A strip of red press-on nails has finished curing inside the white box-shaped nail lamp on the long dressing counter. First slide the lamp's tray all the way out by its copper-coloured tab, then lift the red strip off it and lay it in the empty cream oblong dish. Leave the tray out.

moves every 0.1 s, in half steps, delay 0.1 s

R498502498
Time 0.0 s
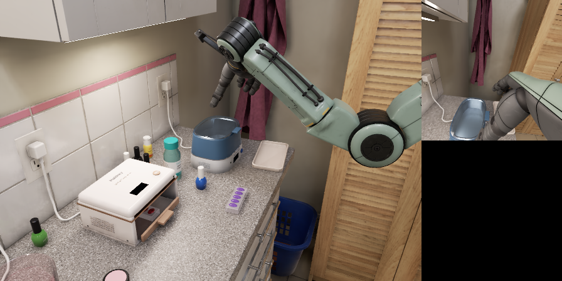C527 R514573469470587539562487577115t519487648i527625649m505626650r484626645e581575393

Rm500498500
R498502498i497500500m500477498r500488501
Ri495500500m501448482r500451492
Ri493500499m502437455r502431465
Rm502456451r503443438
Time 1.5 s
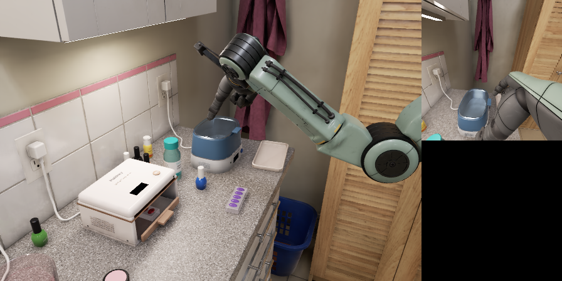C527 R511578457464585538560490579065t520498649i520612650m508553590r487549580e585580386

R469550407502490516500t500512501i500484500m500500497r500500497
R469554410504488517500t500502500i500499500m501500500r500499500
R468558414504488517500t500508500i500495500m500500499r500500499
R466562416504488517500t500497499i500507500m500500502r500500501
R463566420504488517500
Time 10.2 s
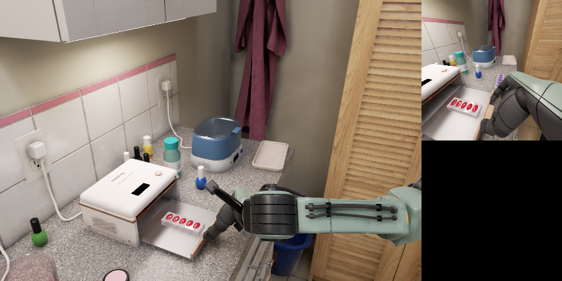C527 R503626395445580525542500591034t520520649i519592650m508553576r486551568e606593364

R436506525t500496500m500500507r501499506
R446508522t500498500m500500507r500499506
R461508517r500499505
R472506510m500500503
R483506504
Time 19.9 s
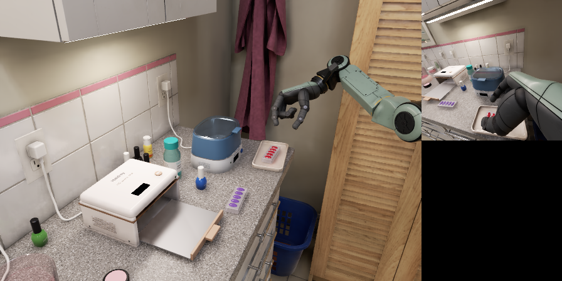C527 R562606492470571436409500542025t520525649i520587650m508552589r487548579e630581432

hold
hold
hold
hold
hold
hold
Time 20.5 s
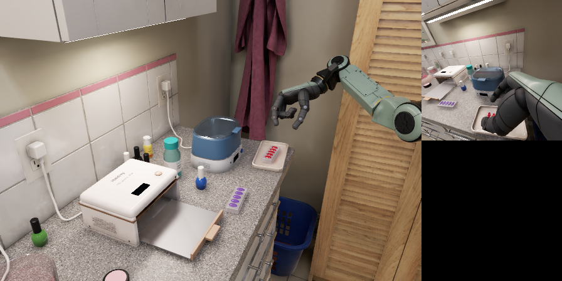C527 R562606492470571436409500542025t520525649i520587650m508552589r487548579e630581432

done
